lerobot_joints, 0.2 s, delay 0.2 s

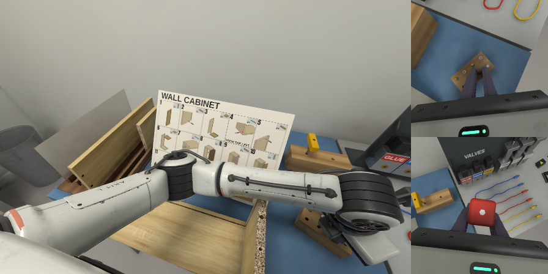R joints 113 74 -89 113 -103 98 -114, 479 -421 275, 43 -25 -87, -50 -86 0, 42. L joints 62 -14 -76 86 45 -86 35, 382 -235 56, 24 -35 -91, -83 -56 0, 16. Torso joints 396. Base. Camera 149 27 503, 70 24 -68, 33 -94 0
{"right_j1.pos": 113.5, "right_j2.pos": 73.5, "right_j3.pos": -88.5, "right_j4.pos": 113.4, "right_j5.pos": -102.6, "right_j6.pos": 98.3, "right_j7.pos": -114.0, "right_grip.pos": 33, "left_j1.pos": 61.6, "left_j2.pos": -14.0, "left_j3.pos": -76.5, "left_j4.pos": 85.7, "left_j5.pos": 45.4, "left_j6.pos": -85.7, "left_j7.pos": 34.7, "left_grip.pos": 12, "t1.pos": 396.3, "forward.pos": 0.0, "left.pos": 0.0, "turn_left.pos": 0.0}

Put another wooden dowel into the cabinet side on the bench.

{"right_j1.pos": 113.6, "right_j2.pos": 73.5, "right_j3.pos": -88.5, "right_j4.pos": 113.5, "right_j5.pos": -102.5, "right_j6.pos": 98.5, "right_j7.pos": -113.9, "right_grip.pos": 25, "left_j1.pos": 61.5, "left_j2.pos": -13.9, "left_j3.pos": -76.5, "left_j4.pos": 85.9, "left_j5.pos": 45.3, "left_j6.pos": -85.7, "left_j7.pos": 34.8, "left_grip.pos": 0, "t1.pos": 396.4, "forward.pos": -0.2, "left.pos": 0.0, "turn_left.pos": 0.0}
